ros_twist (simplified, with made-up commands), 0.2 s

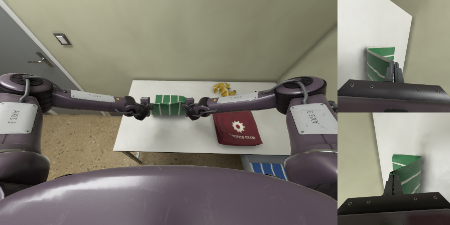R 596 -125 1009, 75 0 -66, -66 0 -75, 2. L 587 138 1026, 75 0 -66, 66 0 75, 2. Base. Head 0 57. Camera 127 0 1637, 54 0 -84, 0 -100 0

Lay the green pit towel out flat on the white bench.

right_twist: {linear: {x: -0.067, y: -0.004, z: -0.067}, angular: {x: 0.00, y: 0.06, z: -0.01}}
right_gripper: {position: 0.000}
left_twist: {linear: {x: -0.074, y: 0.001, z: -0.070}, angular: {x: 0.01, y: 0.06, z: 0.01}}
left_gripper: {position: 0.000}
cmd_vel: {linear: {x: 0.000, y: 0.000}, angular: {z: 0.00}}
head: {pan: 0.00, tilt: 0.00}
